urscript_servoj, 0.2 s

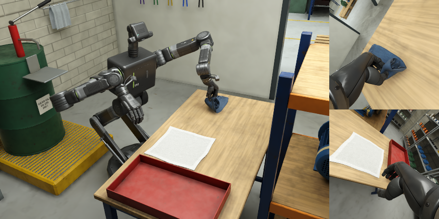R joints 108 85 -73 132 -100 83 -132, 411 -324 163, 0 0 -100, 100 0 0, 45, tips 15 17 124, 21 76 125, 4 77 125, -12 76 122, -28 79 109. L joints 127 37 -119 104 95 -91 142, 496 212 72, -4 -25 -97, -16 -95 26, 2, tips 18 -43 121, 20 -62 125, 3 -59 125, -13 -56 121, -28 -57 109. Torso joints 178. Base. Camera 1431 -1144 953, -61 62 -50, 73 68 -5
servoj([1.8816, 1.4757, -1.2757, 2.3043, -1.7453, 1.4442, -2.3081]) # right
rq_move(136) # right
set_thumb([0.015, 0.017, 0.124]) # right
set_index([0.021, 0.076, 0.125]) # right
set_middle([0.004, 0.077, 0.125]) # right
set_ring([-0.012, 0.076, 0.122]) # right
set_little([-0.028, 0.079, 0.109]) # right
servoj([2.2245, 0.6460, -2.0845, 1.8226, 1.6528, -1.5870, 2.4697]) # left
rq_move(249) # left
set_thumb([0.018, -0.043, 0.121]) # left
set_index([0.020, -0.062, 0.125]) # left
set_middle([0.003, -0.059, 0.125]) # left
set_ring([-0.013, -0.056, 0.121]) # left
set_little([-0.028, -0.057, 0.109]) # left
set_torso([0.178])
set_base([0.000, 0.000, 0.0000])

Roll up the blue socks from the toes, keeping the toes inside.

set_index([0.021, 0.075, 0.125]) # right
set_ring([-0.012, 0.077, 0.122]) # right
set_little([-0.027, 0.079, 0.109]) # right
servoj([2.1989, 0.8121, -2.0389, 1.7990, 1.7034, -1.5034, 2.3131]) # left
rq_move(255) # left
set_thumb([0.019, -0.063, 0.111]) # left
set_index([0.020, -0.044, 0.119]) # left
set_middle([0.004, -0.051, 0.122]) # left
set_ring([-0.013, -0.055, 0.121]) # left
set_base([0.000, 0.000, 0.0001])
